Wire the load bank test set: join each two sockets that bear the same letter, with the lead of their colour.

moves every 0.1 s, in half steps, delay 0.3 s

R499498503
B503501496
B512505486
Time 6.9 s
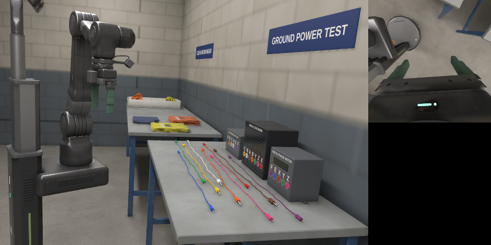C510 R435535496500600500560500420110e394460577

R502500506 B525509471
B538513458
B547515447
B554517438
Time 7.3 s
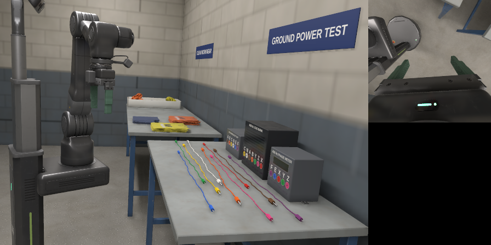C510 R433535497500600501556500417110e396460581

B559518433
B560519431
B559519433
B555517437
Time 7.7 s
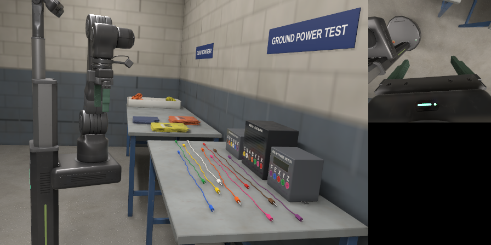C510 R431535508500600500538500408110e410460595

B548515445
B538513455
B527510468
B515505482
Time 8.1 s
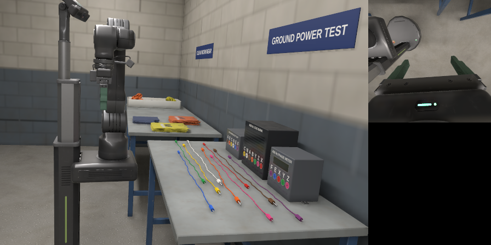C510 R431535517500600500521500402110e426460607

hold
hold
hold
hold
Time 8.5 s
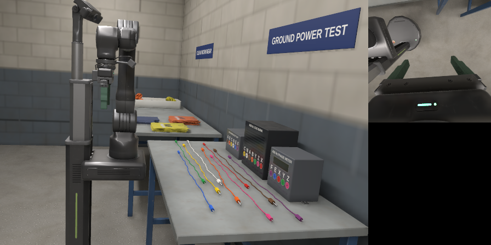C510 R431535519500600500516500401110e432460610

hold
hold
hold
R526500509
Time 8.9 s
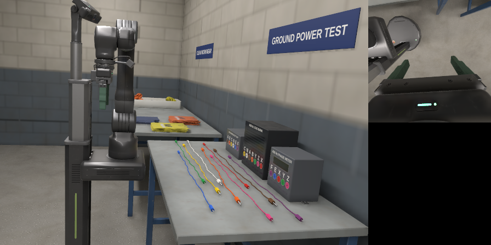C510 R431535519500600500517500401110e432460610

R554502516500500500460
R581508524500500500460
R596516530500500500460
R602524530500504500500
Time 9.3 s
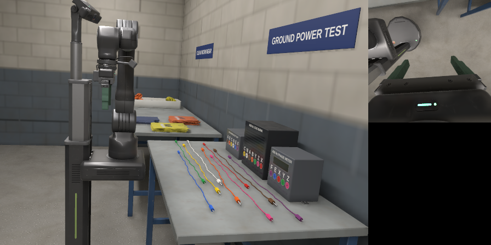C510 R438535520500600500517500401110e433460611

R602530530499508498460
R600536531501514496460
R600540531500520494460
R600542531499526492465
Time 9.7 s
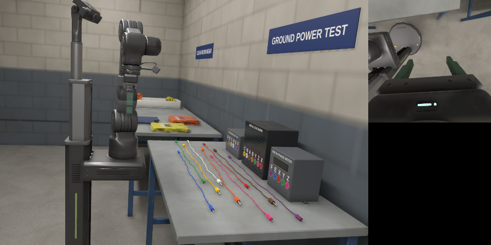C510 R458540525500600500514500401070e436460613

R598542532499528492500
R596542530499530492500
R598544530499532492500
R598544530499532490500
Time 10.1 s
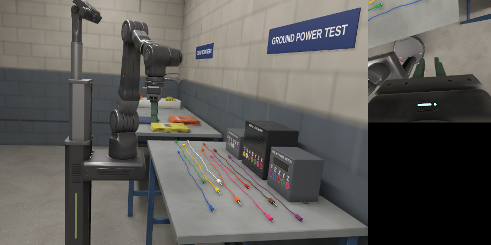C510 R482550532505600499493500400025e441461612

R596544530499532490500
R595544528498532492500
R595544528498532492500
R596544530498532492500
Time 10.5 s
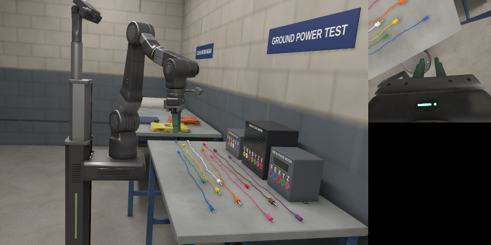C510 R501559537509600497472500404025e449462610

R596542530497532490500
R596542530495530491500
R593544529496530493500
R593544529496532493500
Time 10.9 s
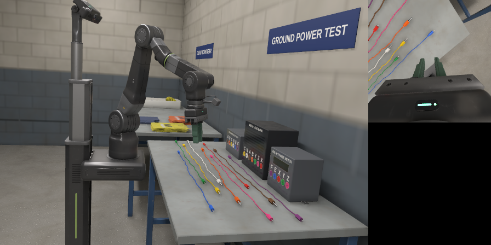C510 R524570543514599492448500415025e460466607

R593542529496532493500
R593542529494532494500
R593544529494532494500
R592542531494530494500
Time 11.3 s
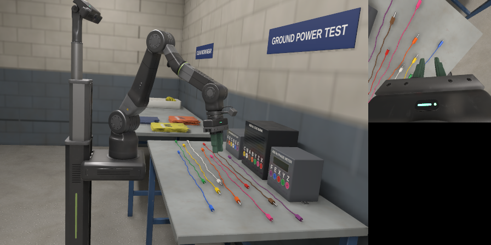C510 R543579548515598486431500427025e474471607

R591542530494530494500
R591542530494532496500
R591542530494532496500
R587544529494530496500
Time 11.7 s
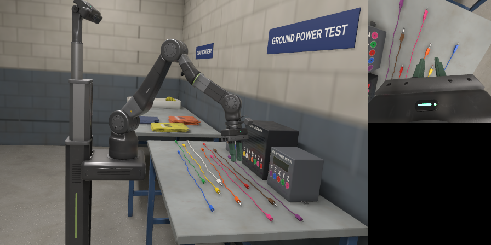C510 R566590555513596477415499448025e490481608

R584548526494528496500
R580554521494526496500
R572558515495522497500
R561566508495514497500
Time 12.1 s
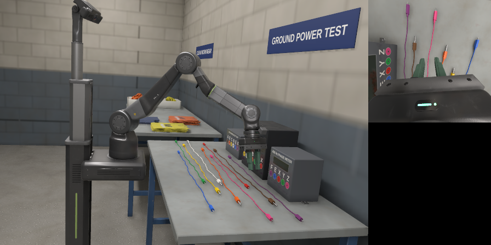C510 R583599560510595471406500466025e506494611

R548572499497510497500
R527564491
R509548489
R500524494
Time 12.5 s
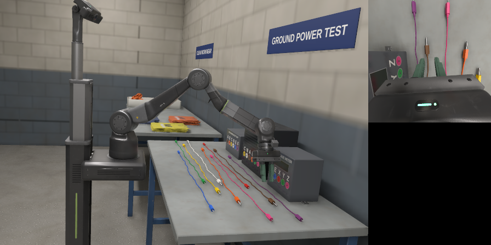C510 R597613561507594467402500478025e519512612

hold
R498498501
hold
hold
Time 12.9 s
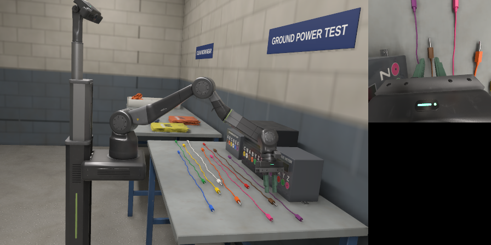C510 R599620559508594467402500478025e522517610

hold
R497496503
R495494504
hold
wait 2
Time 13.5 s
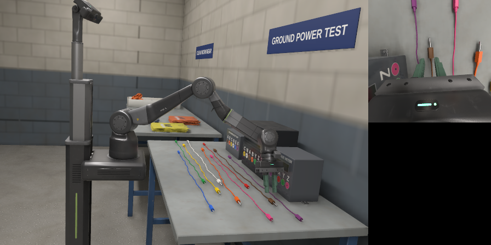C510 R599620559508594467402500478025e522516610

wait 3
R498518492498502501500
R497538484498504501500
R499542484
R500530487
R498516494
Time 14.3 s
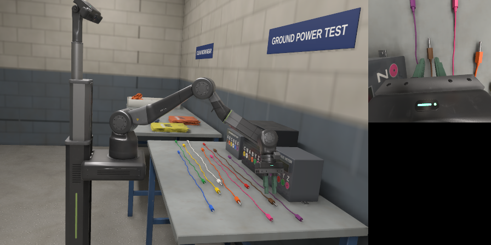C510 R598624558507594466402500480025e523520609

hold
R498498501500500500475
hold
hold
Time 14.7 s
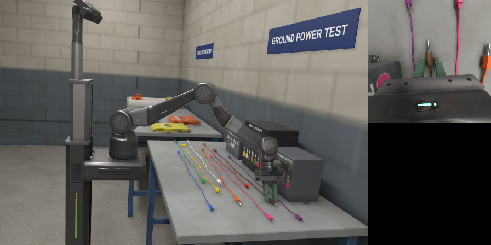C510 R598629556507594466402500480025e524523608

hold
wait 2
R495474510
R493446517
R492416521500492500500
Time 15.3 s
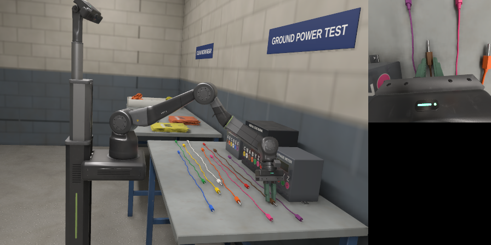C510 R599629556507594466402500480017e525523608

R490406526500482500500
R484420549500474500500
R480446574500466500500
R477470585500462500500
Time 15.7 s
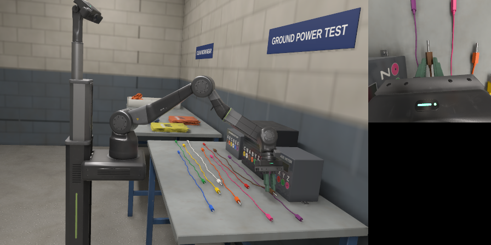C510 R597611561510594467404500471017e519511611

R477482587500462500500
R477490587500462500500
R476494588500462500500
R476496588501462502500
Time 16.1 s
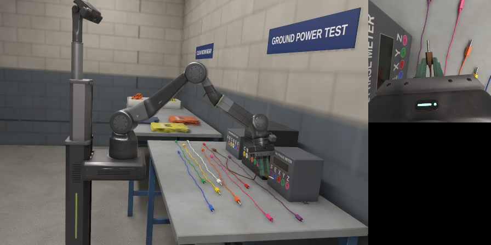C510 R593605579519594471416500446017e511498620

R476498590501464502500
R476498590502464499500
R476498588502462499500
R476498588500462500500
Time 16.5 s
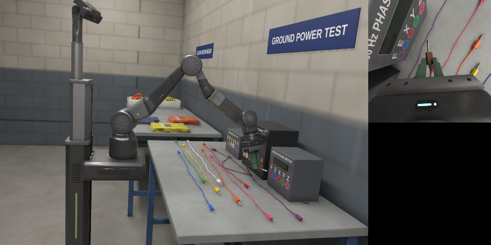C510 R588605598525594477434499425017e506491628

R476500590500462500500
R476500588500462500500
R476498588501462502500
R476498588503462501500
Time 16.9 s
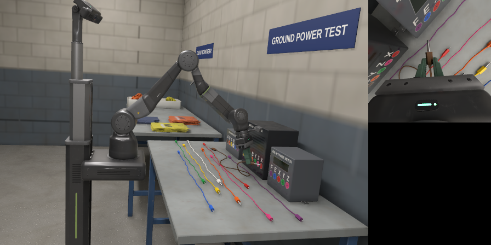C510 R584605615531594484455499411017e501486636

R476500588502462499500
R478500589500462500500
R478502589500462500500
R483506590500464500500
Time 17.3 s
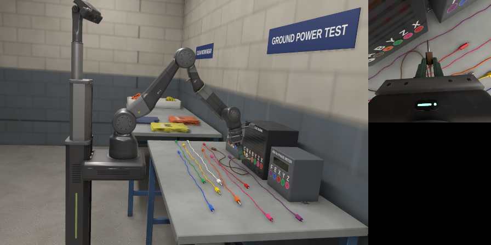C510 R579605637534594495486500401017e496483643

R489512590500466500500
R501524582503474501500
R513530567503482501500
R524532543500490500500
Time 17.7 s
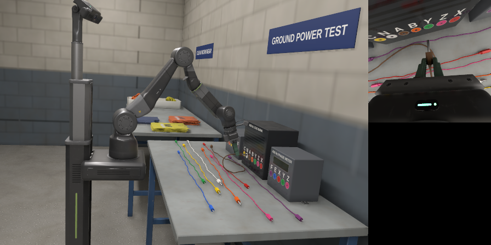C510 R577607654534594502509499400017e494483651

R526530521
R516518505
R504504499502500499500
hold
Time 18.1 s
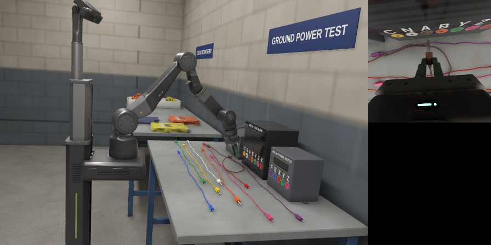C510 R581614664533594505518499402017e500490656

hold
hold
hold
R499498498
